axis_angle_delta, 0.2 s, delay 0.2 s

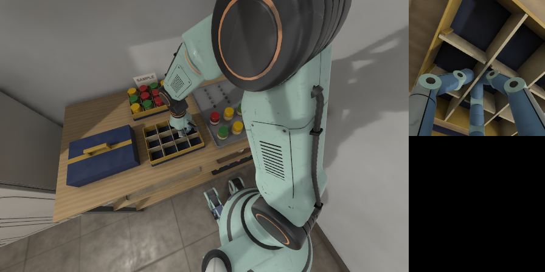R 385 147 859, -1 -1 -100, -3 100 -1, 5, tips 0 -13 145, 6 5 146, -9 5 146. Base. Camera 37 185 1433, 44 -19 -88, -39 -92 0

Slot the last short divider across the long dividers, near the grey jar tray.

position: 0.0 0.0 4.0; rotation: -0.01 -1.00 0.02 0.1; gripper: 0.5; thumb: 0.0 0.3 -0.1; index: 0.2 0.0 0.1; middle: -0.2 0.0 0.1
